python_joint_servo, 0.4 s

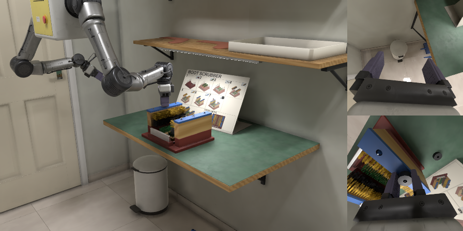R joints -4 34 -13 108 32 -95 50, 358 -336 155, 0 0 -100, 49 87 0, 29. L joints -33 13 10 126 -143 48 -28, 318 288 206, 72 -26 -65, -34 -94 -1, 92. Torso joints 609. Base. Camera -617 -1698 638, 57 76 -31, 79 -61 -3
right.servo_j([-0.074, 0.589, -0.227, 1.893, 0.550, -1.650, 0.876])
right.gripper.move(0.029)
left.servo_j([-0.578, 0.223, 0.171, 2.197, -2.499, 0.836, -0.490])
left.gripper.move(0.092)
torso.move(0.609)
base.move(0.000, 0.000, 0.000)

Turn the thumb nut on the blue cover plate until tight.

right.servo_j([-0.109, 0.351, -0.003, 1.895, 0.355, -1.770, 1.515])
right.gripper.move(0.020)
left.servo_j([-0.579, 0.222, 0.171, 2.197, -2.498, 0.835, -0.490])
